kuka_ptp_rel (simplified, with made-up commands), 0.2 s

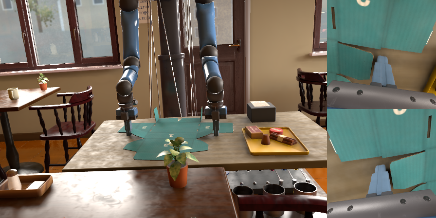R joints -2 15 69 0 -84 10, 521 -201 13, 0 0 -100, 14 99 0, 0. L joints 0 27 50 0 -78 -8, 581 213 13, 0 0 -100, 14 99 0, 0. Torso joints 743. Base. Camera 1863 86 484, -96 -8 -26, -6 100 -7

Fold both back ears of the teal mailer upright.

R: PTP_REL {A1 -0.85, A2 -0.16, A3 1.62, A4 0.00, A5 -1.42, A6 0.85}
R: GRIP(0.8)
L: PTP_REL {A1 -0.75, A2 -1.01, A3 3.21, A4 0.01, A5 -2.16, A6 0.74}
L: GRIP(0.4)
